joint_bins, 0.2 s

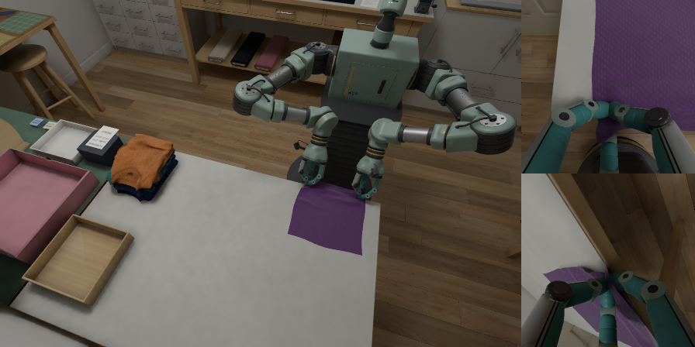R joints 92 34 -106 138 81 -108 23, 460 -130 17, 57 0 -82, -40 87 -28, 0, tips 0 -6 143, 8 2 145, -5 3 143. L joints 104 19 -118 132 -157 95 33, 464 66 18, 57 0 -82, 41 -87 28, 0, tips 0 7 144, 6 -2 144, -9 -3 145. Torso joints 263. Base. Camera 1062 -137 863, -56 -17 -81, -29 96 0

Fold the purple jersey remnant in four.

133 130 132 126 136 133 120 57 128 128 128 128 128 128 128 128 128 131 131 133 126 138 125 122 60 128 128 128 128 128 128 128 128 128 128 128 128 128
